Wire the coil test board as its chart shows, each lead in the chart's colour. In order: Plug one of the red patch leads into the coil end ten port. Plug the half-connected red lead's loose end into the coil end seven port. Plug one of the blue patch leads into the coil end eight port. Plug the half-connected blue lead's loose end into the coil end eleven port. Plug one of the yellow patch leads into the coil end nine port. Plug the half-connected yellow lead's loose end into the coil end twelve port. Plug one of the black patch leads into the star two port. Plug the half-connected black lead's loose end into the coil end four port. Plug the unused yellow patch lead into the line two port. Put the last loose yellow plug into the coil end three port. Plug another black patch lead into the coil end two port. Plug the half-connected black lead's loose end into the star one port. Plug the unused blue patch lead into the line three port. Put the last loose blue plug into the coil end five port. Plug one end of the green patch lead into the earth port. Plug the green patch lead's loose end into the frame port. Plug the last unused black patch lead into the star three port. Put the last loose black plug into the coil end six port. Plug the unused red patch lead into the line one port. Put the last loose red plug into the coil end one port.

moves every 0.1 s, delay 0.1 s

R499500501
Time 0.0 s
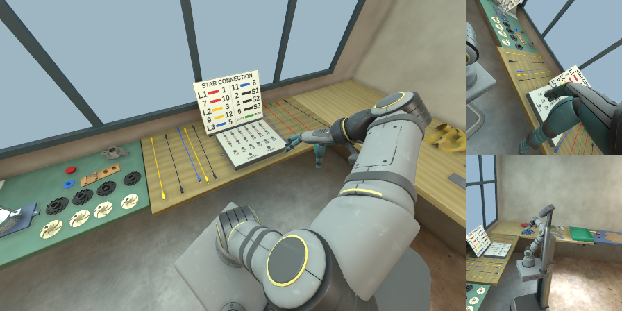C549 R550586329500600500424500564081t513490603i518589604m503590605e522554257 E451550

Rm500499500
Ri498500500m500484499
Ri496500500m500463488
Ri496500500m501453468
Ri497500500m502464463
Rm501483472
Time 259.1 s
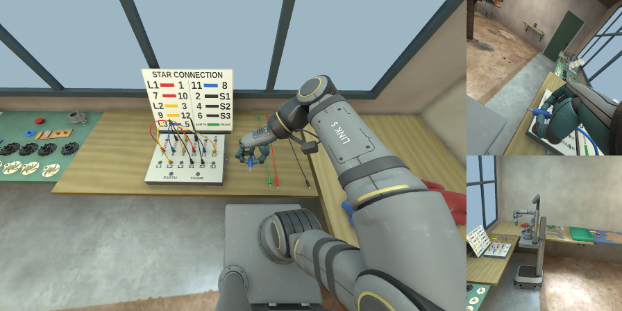C556 R508592310492598480400493506002t515526590i516545592m506537553e544548243 E500557

R447546524516500498500
R449547523516501498500
R450547523516501498500
R451546522516501497500
R452544522517501498500
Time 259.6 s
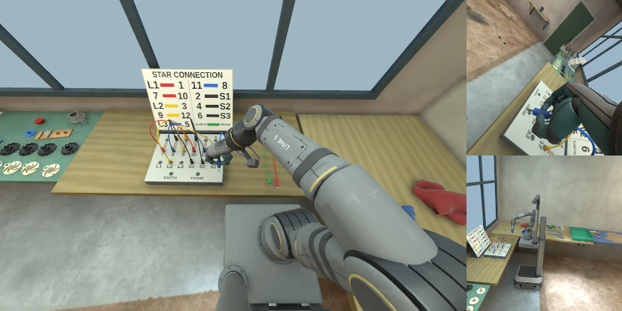C556 R485612320497600502400497504002t515526590i516545592m506537553e543545250 E500557

R453542522517501498500
R454540523518501498500
R455538523519501498500
R456535524520500498500
R458533524520499499500
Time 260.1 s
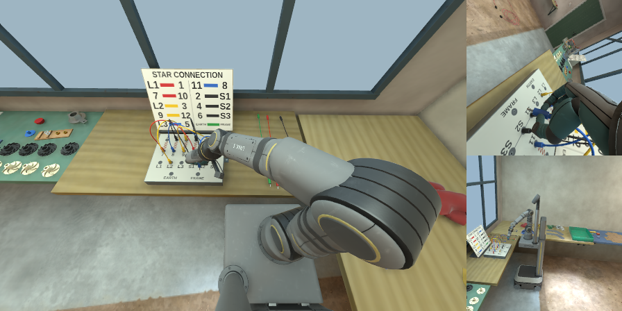C556 R465629330501596528400499505002t515526590i516545592m506537553e537542267 E500557

R462529522519499499500
R468525520517499499500e488514556
R471520519516499499500e491518555
R470517520517498500500e490522554
R471517521518498500500e485526548
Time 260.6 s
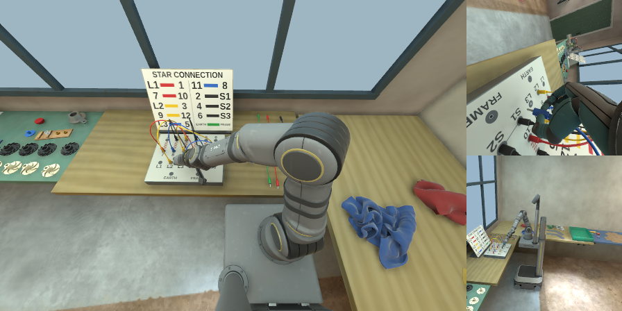C556 R449641339502585552400500503002t515526590i516545592m506537553e529547290 E500557

R475516519516498500500e484525538
R480513515513498500500e485521527
R487508511509498500500
R492505506506499501500t501507496i502490493
R497502504t501503498i502493496
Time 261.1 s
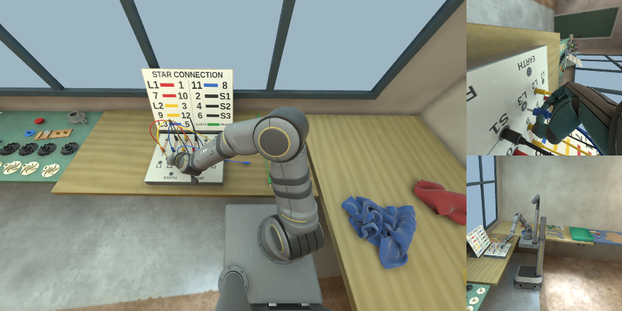C556 R440646346500573568400500500002t515526590i516545592m506537553e523556305 E500557

hold
hold
Ri498492495
hold
hold
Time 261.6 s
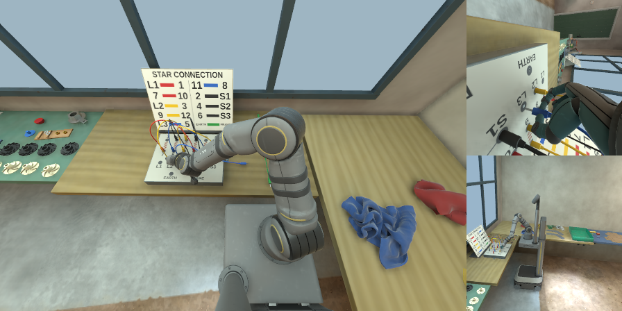C556 R439647347500572569400499500003t515526591i517545592m506537553e522557307 E500557

hold
R502499500
hold
hold
hold
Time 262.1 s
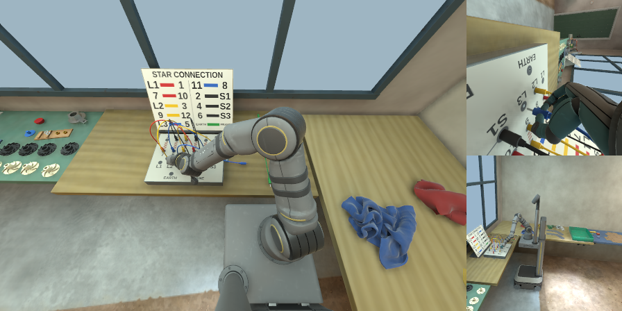C556 R439647347500572569400499500003t516526590i516545592m506537553e522557307 E500557

R500501500
R499502500
R499503500
R499503500
R500503500
R501503500
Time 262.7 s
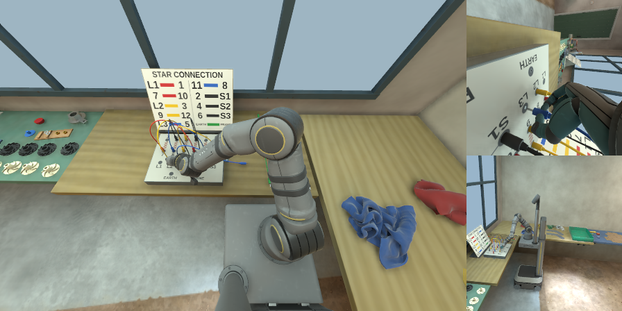C556 R439648347500572569400500500003t516526590i516545592m506537553e522558307 E500557

R501503500
R501503500
R501503500502500499500
R501502500503500499500
R501502499503500499500
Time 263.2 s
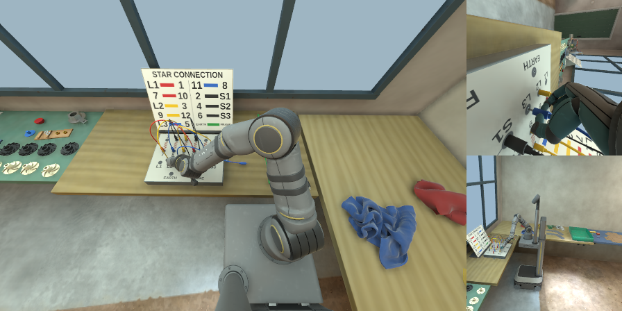C556 R439649346500571570400500500003t516526590i516545592m506537553e521559308 E500557

hold
Rt500505497i502491494
R501500500t500506497i502490493
Rt500508496i502489492
R501501500t500511495i503486490
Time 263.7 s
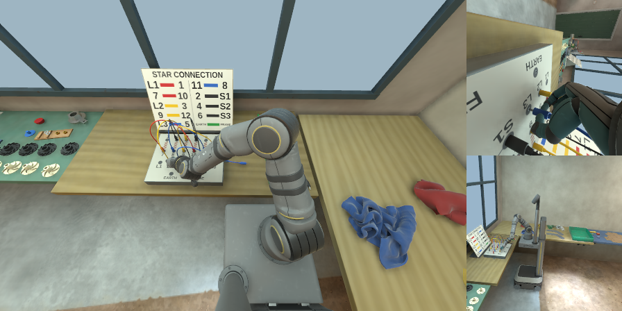C556 R438649346500570572400501500003t516526590i516545592m506537553e520559309 E500557

R502504500t501517491i504481485
R503507499t501517490i504481484
R502510500t502519489i505479483
R501512500
R502509499i505479483
